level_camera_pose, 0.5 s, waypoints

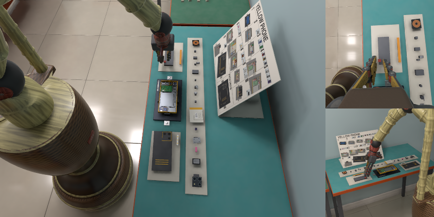R -16 779 734, 2 94 33, 100 0 -7, 21. Base. Camera 835, -3 86 50, 100 3 0
R496695434502594533600500493021 B500500500

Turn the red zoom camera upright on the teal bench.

R496701433501598518600500493016
